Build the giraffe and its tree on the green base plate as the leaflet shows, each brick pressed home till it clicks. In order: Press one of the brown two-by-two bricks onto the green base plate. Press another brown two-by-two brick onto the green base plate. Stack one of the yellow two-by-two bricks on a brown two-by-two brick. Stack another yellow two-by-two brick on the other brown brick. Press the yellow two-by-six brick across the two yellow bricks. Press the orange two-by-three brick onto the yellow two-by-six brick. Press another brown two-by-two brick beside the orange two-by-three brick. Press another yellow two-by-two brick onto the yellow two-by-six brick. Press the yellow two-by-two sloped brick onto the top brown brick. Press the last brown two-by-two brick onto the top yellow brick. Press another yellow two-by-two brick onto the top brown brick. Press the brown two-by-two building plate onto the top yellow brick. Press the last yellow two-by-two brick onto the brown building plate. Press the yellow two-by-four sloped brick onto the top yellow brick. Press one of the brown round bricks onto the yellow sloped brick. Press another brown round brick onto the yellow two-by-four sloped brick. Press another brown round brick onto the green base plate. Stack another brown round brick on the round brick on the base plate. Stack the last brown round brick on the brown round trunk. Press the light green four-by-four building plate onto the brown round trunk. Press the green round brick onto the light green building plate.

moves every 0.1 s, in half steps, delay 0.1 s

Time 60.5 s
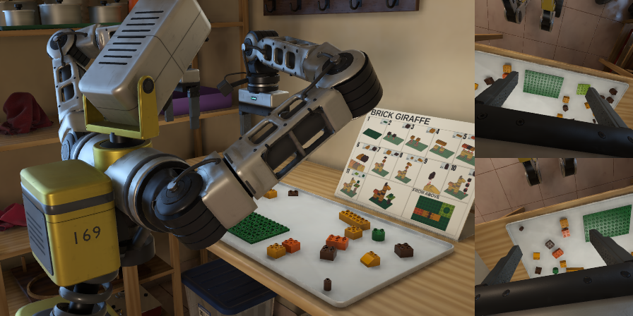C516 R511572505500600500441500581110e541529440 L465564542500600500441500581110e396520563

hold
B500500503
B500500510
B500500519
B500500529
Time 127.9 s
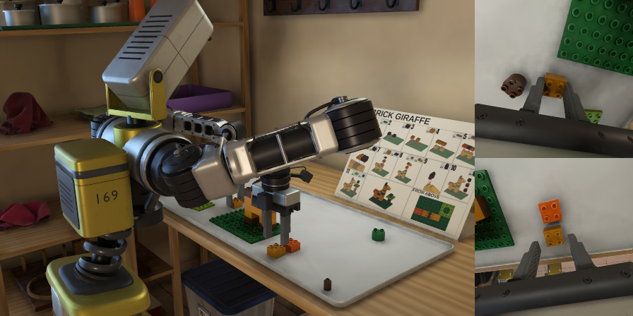C516 R518630520500600500565500424045e547549460 L494637601500600500420500440030e431577635

L500500500500500500490
hold
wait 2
L500476498
L503450492
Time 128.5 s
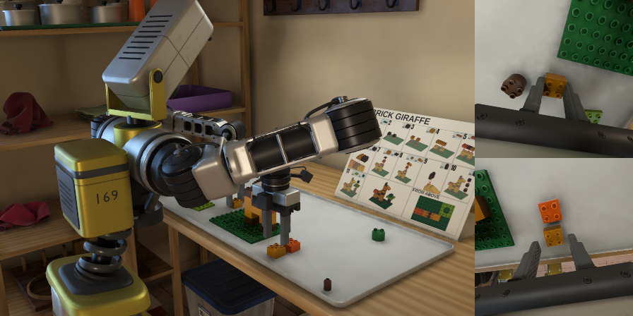C516 R518630520500600500565500424045e547549460 L494637600499600500420499440030e431576635

L512432472
L519426449
L525428434
L526432426500502500500
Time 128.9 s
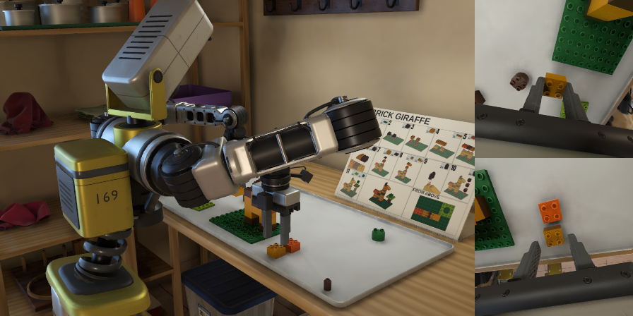C516 R518630520500600500565500424045e547549460 L497620591500600500420500440030e439570633

L529438421e570460470
L531444419
L529456421
L526474430
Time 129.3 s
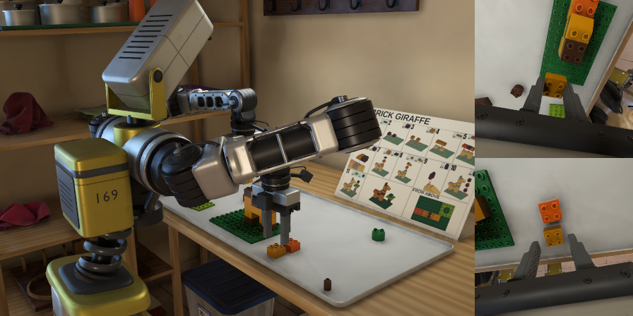C516 R518630520500600500565500424045e547549460 L504608573500600500420500440030e454562625

L518500453500502500500
L509518477
L503518492
hold
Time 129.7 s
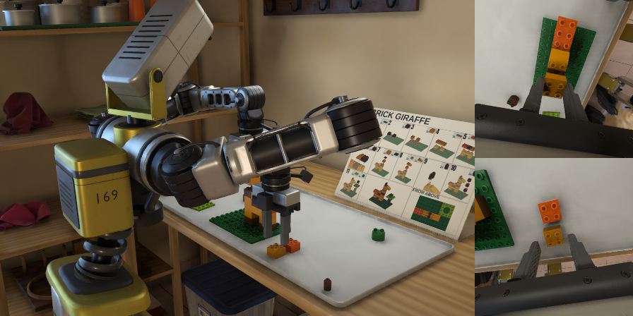C516 R518630520500600500565500424045e547549460 L506609566500600500419500441030e460562621

hold
hold
L500504500
L500506500498502500500
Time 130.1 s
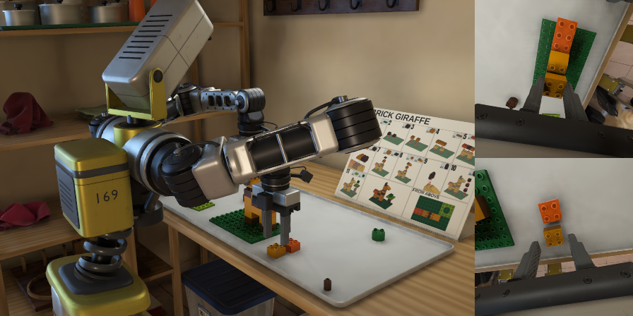C516 R518630520500600500565500424045e547549460 L506610566500600500419500441030e460562621

L500508502
L500510502
L500514500
L500520500
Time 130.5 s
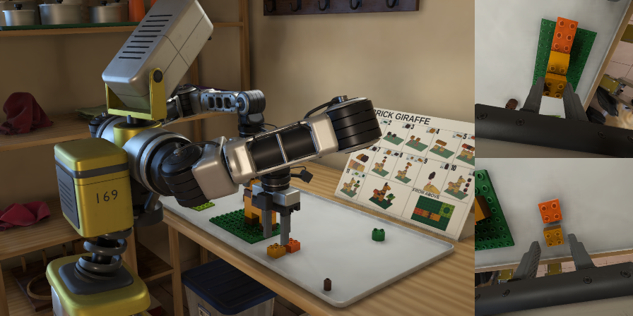C516 R518630520500600500565500424045e547549460 L506611566500600500419499442030e460563621

L500522500
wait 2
L500508500
L500496500
L500494500
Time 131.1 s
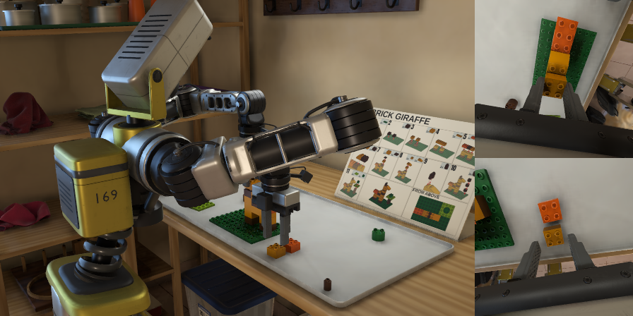C516 R518630520500600499565500424045e547549460 L506610566499600499419499442030e460563621

L498496500
L498500500502498500500
L500502500
L500504500500500500500
